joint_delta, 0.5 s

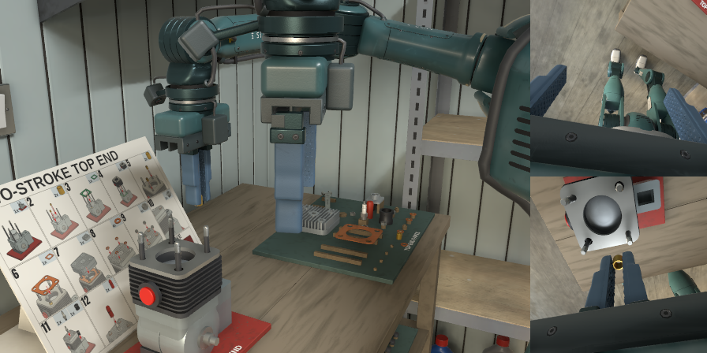R joints 103 18 -100 76 -76 88 76, 523 -66 267, -2 0 -100, -34 -94 1, 11. L joints 137 46 -115 119 122 -86 64, 357 179 359, 0 0 -100, 0 -100 0, 110. Torso joints 485. Base. Camera 307 642 516, 16 -94 -29, -99 -17 0

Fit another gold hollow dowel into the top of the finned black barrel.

R463408493398485478496497 B500500500
